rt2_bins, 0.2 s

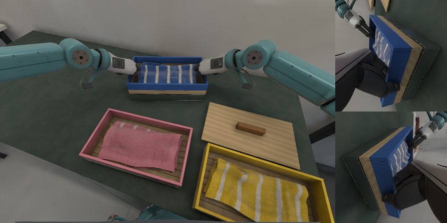R 655 -148 79, 64 0 -76, 0 100 1, 1, tips 16 38 124, 21 55 125, 5 55 125. L 654 150 79, 64 0 -77, 0 100 0, 1, tips 14 -38 124, 18 -54 125, 4 -54 126. Base. Head 0 55. Camera 185 0 467, 57 0 -82, 0 -100 0

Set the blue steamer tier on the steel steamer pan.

0 128 128 126 128 128 128 255 128 128 128 128 128 128 128 128 128 128 128 126 128 128 128 255 128 128 128 128 128 128 128 128 128 128 128 128 128 128
